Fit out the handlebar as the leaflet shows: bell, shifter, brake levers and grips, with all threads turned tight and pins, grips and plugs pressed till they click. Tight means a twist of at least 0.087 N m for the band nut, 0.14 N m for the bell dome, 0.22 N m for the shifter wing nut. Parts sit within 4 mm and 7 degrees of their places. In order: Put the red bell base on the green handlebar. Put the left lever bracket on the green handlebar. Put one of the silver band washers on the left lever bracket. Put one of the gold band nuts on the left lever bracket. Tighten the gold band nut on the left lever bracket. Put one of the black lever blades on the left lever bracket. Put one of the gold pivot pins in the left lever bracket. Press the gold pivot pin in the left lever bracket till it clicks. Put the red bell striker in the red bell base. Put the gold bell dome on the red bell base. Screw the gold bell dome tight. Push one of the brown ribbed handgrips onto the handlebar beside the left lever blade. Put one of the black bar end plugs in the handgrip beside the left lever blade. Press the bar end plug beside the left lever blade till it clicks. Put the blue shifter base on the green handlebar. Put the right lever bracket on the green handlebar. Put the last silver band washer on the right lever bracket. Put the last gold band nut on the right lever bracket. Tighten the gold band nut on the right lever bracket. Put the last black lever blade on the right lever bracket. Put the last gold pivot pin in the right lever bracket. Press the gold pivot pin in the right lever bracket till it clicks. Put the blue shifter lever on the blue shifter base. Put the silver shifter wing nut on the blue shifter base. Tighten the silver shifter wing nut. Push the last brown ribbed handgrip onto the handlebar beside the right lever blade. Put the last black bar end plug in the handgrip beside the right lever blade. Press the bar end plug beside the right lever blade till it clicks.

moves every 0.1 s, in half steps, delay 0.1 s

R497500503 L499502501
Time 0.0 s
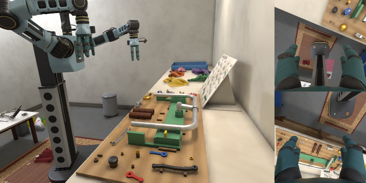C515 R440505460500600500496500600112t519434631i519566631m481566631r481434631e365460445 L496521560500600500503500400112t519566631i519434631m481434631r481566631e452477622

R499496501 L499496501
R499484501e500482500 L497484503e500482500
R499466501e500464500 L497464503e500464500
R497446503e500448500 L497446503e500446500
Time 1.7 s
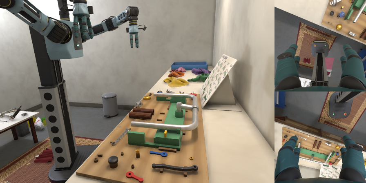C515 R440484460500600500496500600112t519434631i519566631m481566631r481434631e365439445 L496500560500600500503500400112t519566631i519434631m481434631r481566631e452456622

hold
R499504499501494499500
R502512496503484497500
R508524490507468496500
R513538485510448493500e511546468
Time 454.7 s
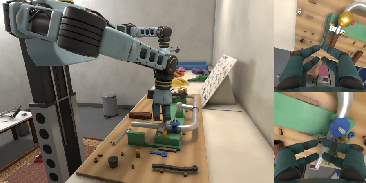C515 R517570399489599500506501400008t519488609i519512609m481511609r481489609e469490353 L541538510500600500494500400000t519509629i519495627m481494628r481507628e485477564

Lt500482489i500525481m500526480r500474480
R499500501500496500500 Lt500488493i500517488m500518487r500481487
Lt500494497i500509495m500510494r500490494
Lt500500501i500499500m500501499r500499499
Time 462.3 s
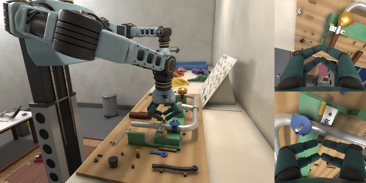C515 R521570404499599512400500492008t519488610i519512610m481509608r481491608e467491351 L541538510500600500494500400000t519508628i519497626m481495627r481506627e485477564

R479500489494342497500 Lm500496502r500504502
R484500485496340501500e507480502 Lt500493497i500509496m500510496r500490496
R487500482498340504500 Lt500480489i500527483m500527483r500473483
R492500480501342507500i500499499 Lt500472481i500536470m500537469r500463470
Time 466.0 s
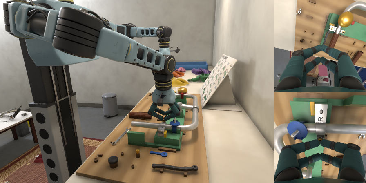C515 R523570404503599512404500528000t519492609i519508609m481506607r481494608e468490351 L541538510500600500494500400000t519507628i519498626m481496626r481506627e485477564

R494502503500470500500t500497500i500503500m500503500r500497500 Lt500498499i500504498m500504498r500495497
R489502502500434500500i500504500 Lt500504502i500494503m500495503r500505502
R483500502499396499500i500503500m500503500r500497500 Lm500495502
R479502500494370497500m500503501r500497501
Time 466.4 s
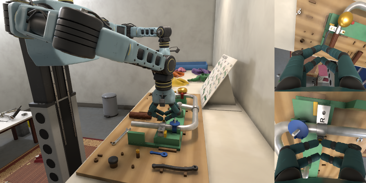C515 R522570404502599512401500515005t519489609i519510610m481508608r481492608e468490351 L541538510500600500494500400000t519509629i519496627m481494627r481508628e485477564

R477502499494354497500 Lt500493497i500510495m500510495r500490495
R478502493493346498500 Lt500480489i500527482m500527482r500472482
R481500488496342501500 Lt500473481i500536469m500536469r500463470
R484500482497340503500 Lt500478486i500529476m500530476r500470477
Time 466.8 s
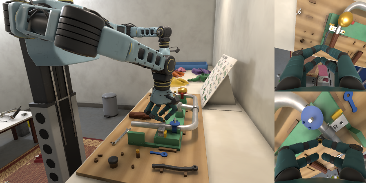C515 R519571403496600508417501444007t519489609i519512610m481511609r481489609e469489352 L541538510500600500494500400000t519507628i519497626m481496627r481506627e485477564

R490500480500340506500 Lt500485491i500522485m500522485r500477485
R494500478502342509500 Lt500491496i500514492m500514492r500486492
R499500484502376509500 Lt500497499i500505497m500506497r500495497
R500500492503422506500 Lt500503502i500495502m500496502r500504502
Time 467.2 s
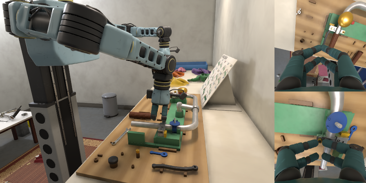C515 R517570399490600500490499401007t519489609i519512610m481511609r481489609e470488353 L541538510500600500494500400000t519507628i519497626m481496627r481506627e485477564

Lt500504502i500495502m500495502r500505502
Lt500503501i500496502
R499500501 Lt500493496i500509495m500510495r500490495
Lt500480488i500527482m500527482r500473482
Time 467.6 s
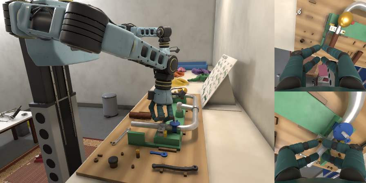C515 R517570398488599497523500403007t519489609i519512610m481511609r481489609e470488354 L541538510500600500494500400002t519511630i519493628m481492629r481510629e485477564

Lt500473482i500536470m500537470r500463470
Lt500479487i500529478m500529477r500470478
Rt500505500i500495499m500495500r500505500 Lt500485492i500521486m500522485r500478486
R500502503499502499500 Lt500491496i500513492m500513492r500486492
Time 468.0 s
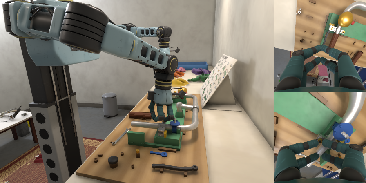C515 R517570398488599497524500403007t519489609i519512610m481511609r481489609e470488354 L541538510500600500494500400000t519507628i519498626m481496627r481506627e485477564

R500502503499504499500t500505500i500495500r500505500 Lt500497499i500504498m500504498r500495498
R498502504500506500500t500501500i500497500r500502500 Lt500504502i500495502m500495502r500504502
R498502504500518500500t500502498i500497497m500498498r500502498e496494493 Li500495502r500505502
R497502508500548500500t500504496i500494495m500495496r500505496 Li500496502
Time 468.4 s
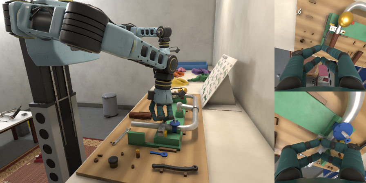C515 R517570398488599497521500402000t519492610i519508610m481507609r481493609e470488354 L541538510500600500494500400000t519510629i519495627m481493628r481508628e485477564

R499502514500580500500t500506495i500492493m500493494r500507494 Lt500492497i500509496m500510496r500490496
R501500518500614500500r500506495 Lt500480489i500527483m500527483r500473483
R505502523500638500500 Lt500473481i500536469m500536469r500463469
R509502522500650500500 Lt500478486i500530476m500530476r500469476
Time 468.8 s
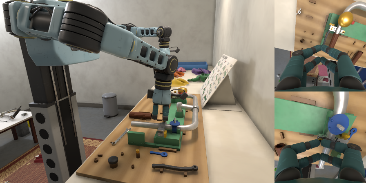C515 R517570400489599503477500403000t519492609i519508609m481506607r481494608e470488353 L541538510500600500494500400000t519507628i519497627m481496627r481506627e485477564

R513502520499656501500 Lt500485491i500522484m500522484r500477484
R515502516500658500500 Lt500491495i500514491m500514491r500485491
R519502512500660500500 Lt500497499i500505497m500505497r500494497
R521502508500660500500 Lt500503502i500496502m500496502r500504502
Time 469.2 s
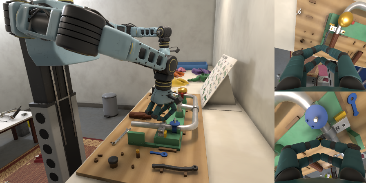C515 R519570403494599511412500453000t519492609i519508609m481506607r481494608e469489352 L541538510500600500494500400000t519507628i519497626m481496627r481506627e485477564

R521502502500646500500 Lt500504502i500495502m500495502r500504502
R514502501500602500500e493496490
R507502499500556500500e495496491 Lt500493497i500509495m500510495r500490495
Lt500480489i500527482m500527482r500473482
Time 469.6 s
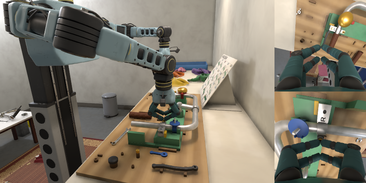C515 R523570404503599512403500522000t519492609i519508609m481506607r481494608e468490351 L541538510500600500494500400002t519511630i519493628m481492629r481509629e485477564

Lt500472481i500536469m500536469r500464469
R499502501 Lt500478486i500529477m500530476r500470477
Lt500484491i500522485m500522485r500478485
Lt500490495i500513492m500514492r500486492
Rt500504497i500494495m500496497r500504497 Lt500497498i500505497m500505497r500495497
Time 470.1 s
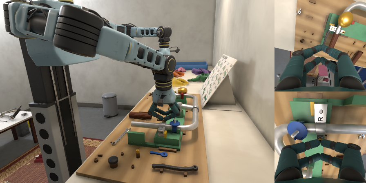C515 R523570404503599512404500529000t519492609i519508609m481506607r481494608e468490351 L541538510500600500494500400000t519507628i519497626m481496627r481506627e485477564

Rt500501499i500498499m500499499r500501499 Lt500503502i500495502m500495502r500505502
R496502501500488500500t500499500i500501500m500501500r500499500 Lt500504501i500495502m500495502r500505502
R491502502500456500500t500496500i500504500m500503500r500497500 Lt500503501
R486502502499418499500m500503500r500497500 Lt500494498i500508497m500508497r500492497
R481502503496384498500i500502500m500503500r500497500 Lt500481490i500525484m500526484r500474484
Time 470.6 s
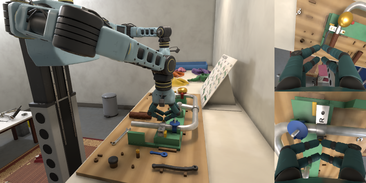C515 R522570404502599512401500517005t519490609i519510609m481508608r481492608e468490351 L541538510500600500494500400002t519511630i519493628m481491628r481510629e485477564

R477502499494360497500m500503501r500497501 Lt500472482i500536470m500537469r500463470
R476502495494348497500 Lt500478485i500530475m500531475r500469475
R479502489494344497500 Lt500484490i500522484m500523483r500477484
R482500486496342501500 Lt500490495i500514491m500515491r500485491
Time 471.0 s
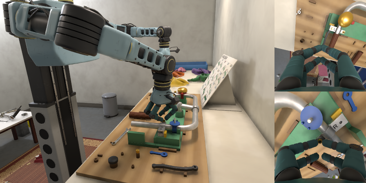C515 R519571403496600508416501445008t519488609i519512609m481511608r481489609e469489352 L541538510500600500494500400000t519507628i519498626m481496627r481506627e485477564

R487500482497340503500 Lt500496499i500505497m500506497r500493497
R492500480500340506500 Lt500502502i500496502m500496502r500503502
R497500479502352509500e508486506 Lt500504502i500495503m500495502r500505502
R498500486501394507500e507486505 Lt500503501i500496502
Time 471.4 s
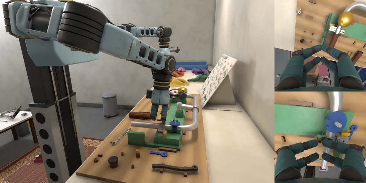C515 R517571400491600500488499401008t519488609i519512609m481511609r481489609e470488353 L541538510500600500494500400000t519509630i519495627m481494628r481508628e485477564

Re503490500 Lt500494497i500507496m500508496r500492496
R499500499500476503500 Lt500481489i500525483m500525483r500474483
Lt500472481i500536469m500536469r500463469
Lt500478485i500530475m500531475r500469475
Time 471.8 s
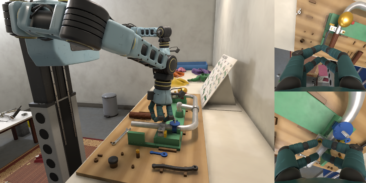C515 R517570398488599497523500403008t519488609i519512609m481511609r481489609e471486354 L541538510500600500494500400000t519507628i519497626m481496627r481506627e485477564

Lt500484491i500523484m500523484r500477484
Lt500490495i500514491m500515491r500485491
Lt500496499i500506497m500506497r500494497
Rt500504500i500496500m500497501r500503501 Lt500503502i500496502m500497502r500503502
Rt500505500i500495500m500495501r500505501 Lt500504501i500495502m500495502r500505502
Rt500505500i500495500m500495500r500505500 Lt500503501
R500500503500504500500 Lt500492496i500511494m500511494r500489494
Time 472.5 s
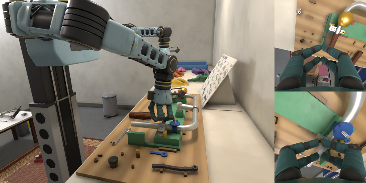C515 R517570398488599497523500403002t519491609i519509609m481509609r481491610e471486354 L541538510500600500494500400000t519510630i519494627m481493628r481509628e485477564

R500502503500510500500t500502498i500498498m500498498r500502498 Lt500479488i500527481m500528481r500471481
R498502507500536500500t500503496i500494495m500496496r500504496 Lt500474482i500535470m500535470r500464470
R498502513500566500500t500505495i500492493m500494494r500507494 Lt500480487i500528478m500528478r500471478
R499502517499602499500r500506495 Lt500486492i500520486m500521485r500479486
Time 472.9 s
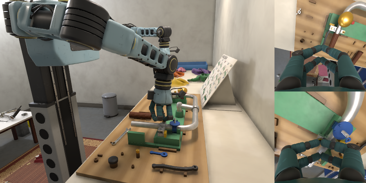C515 R517570398488599498517500401000t519492610i519508610m481507609r481494609e471486354 L541538510500600500494500400000t519507628i519498625m481496626r481506627e485477564

R502502523499630499500t500506496i500492494m500494496r500506496 Lt500492496i500511493m500513492r500487492
R506502524499648499500r500506496 Lt500498499i500503499m500504498r500496498
R512502522500656500500 Lt500504502i500494503m500495502r500505502
R515502519500658500500 Lt500504502i500494503m500495502r500505502
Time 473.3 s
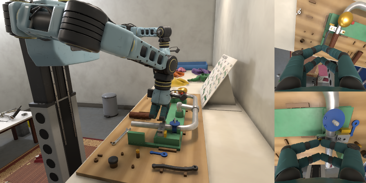C515 R517570401490599505456500410000t519492609i519508609m481506607r481495608e470487353 L541538510500600500494500400000t519508628i519497626m481495627r481507627e485477564

R519502515500658500500 Lm500496502r500504502
R521502511500660500500 Lt500491496i500511494m500511494r500488494
R522502507500656500500 Lt500479488i500528481m500528481r500471481
R518502502500620500500 Lt500473482i500536470m500536470r500464470
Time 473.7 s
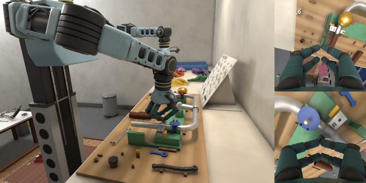C515 R520570404497599511403500475000t519492609i519508609m481506608r481495608e469489352 L541538510500600500494500400000t519510629i519494627m481493628r481508628e485477564

R510502502500574500500 Lt500479487i500528478m500529478r500471478
Lt500485492i500520486m500522486r500479486
Lt500491496i500512493m500513493r500487493
Lt500498499i500503498m500504498r500496498
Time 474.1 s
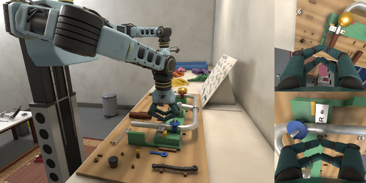C515 R523570404503599511404500527000t519492609i519508609m481506608r481495608e468489351 L541538510500600500494500400000t519507628i519498626m481496626r481506627e485477564

Lt500504502i500494502m500495502r500505502
Rr500505496 Li500495502r500505502
R499502501500498500500t500502498i500496497m500498498r500502498 Li500496502
R499502501500494500500t500499500i500501500m500501500r500499500 Lt500493497i500510496m500510496r500490496
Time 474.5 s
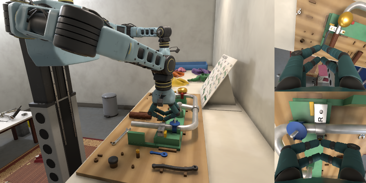C515 R523570404503599511404500529000t519492609i519508609m481506608r481495608e468490351 L541538510500600500494500400001t519510630i519494627m481492628r481509628e485477564

R494500503500470500500t500497500i500503500m500503500r500497500 Lt500480489i500527483m500527483r500472483
R489500502500434500500t500496500i500504500m500503500r500497500 Lt500472482i500536470m500537470r500463470
R484500504499398499500t500498500m500503500r500497500 Lt500478486i500529476m500530476r500470476
R479502500494370497500r500497501e503488500 Lt500484491i500521485m500523484r500477484
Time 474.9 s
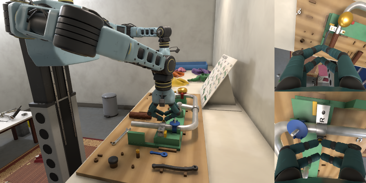C515 R522570404501599512401500515005t519489609i519510609m481508608r481492608e468489351 L541538510500600500494500400000t519507628i519498626m481496627r481506627e485477564

R476502498494354497500m500502501 Lt500490495i500513492m500514491r500485491
R476502492494344497500 Lt500497499i500504498m500505497r500494497
R481502488494342500500 Lt500503502i500495502m500496502r500504502
R484502482497340503500r500499500 Lt500504502i500495502m500496502r500505502
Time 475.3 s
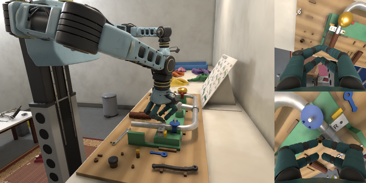C515 R519571403496600508417501444007t519488609i519512609m481511608r481489609e469488352 L541538510500600500494500400000t519508629i519497626m481495627r481506627e485477564

R490500480500340506500 Lt500503501
R494500478502342509500 Lt500493496i500509495m500510495r500490495
R498500483502376509500 Lt500480489i500527483m500527482r500473483
R499500490501422504500 Lt500473482i500536470m500535469r500464470
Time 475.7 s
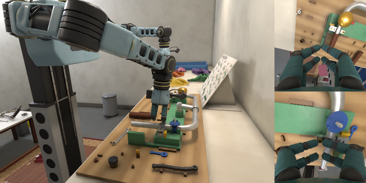C515 R517571400490600500490499401007t519488609i519512609m481511609r481489609e470487353 L541538510500600500494500400000t519509629i519494627m481494628r481508628e485477564

R500500497500464503500 Lt500478486i500529477m500529476r500470476
R500500500 Lt500484491i500521485m500522484r500478484
Lt500490495i500513492m500513491r500486491
Lt500497498i500504497m500505497r500495497
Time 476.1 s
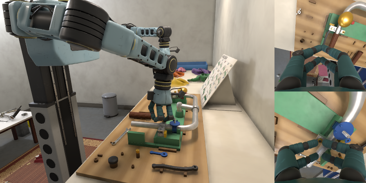C515 R517571398488599497523500403007t519488609i519512609m481511609r481488609e471486354 L541538510500600500494500400000t519507628i519498626m481496627r481506627e485477564

Lt500503502i500495502m500495502r500505502
Lt500504502i500495503m500495503
Rt500505500i500495500m500495500r500505500 Li500496502m500496502r500504502
Lt500493497i500509496m500510496r500490496
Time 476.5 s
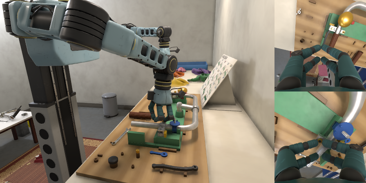C515 R517570398488599497523500403007t519489609i519512609m481511609r481489609e471486354 L541538510500600500494500400001t519511630i519493628m481492629r481510628e485477564

R498502504500502500500t500505500i500495500m500495500r500505500 Lt500480489i500526482m500527482r500473483
R498502504500506500500t500500499i500499499m500499500r500501500 Lt500472481i500536469m500537468r500463469
R498502504500518500500t500502498i500497497m500498498r500502498 Lt500478486i500529477m500530476r500470477
R498502510500548500500t500504496i500494495m500495496r500505496 Lt500484491i500521485m500522484r500478485
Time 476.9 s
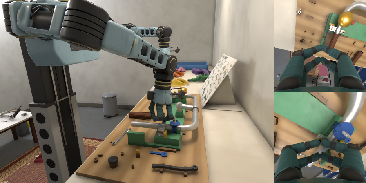C515 R517570398488599497522500402000t519492609i519509610m481507609r481493609e471486354 L541538510500600500494500400000t519507628i519498626m481496627r481506627e485477564

R499500514500582500500t500505496i500492494m500494495r500507495 Lt500490495i500513492m500514491r500486492
R500502521500614500500r500506495e492500488 Lt500497499i500505498m500505497r500495497
R505502523499638499500t500506496m500494496e491502487 Lt500503502i500495502m500496502r500504502
R510502523499650499500 Lt500504502i500495502m500495502r500505502
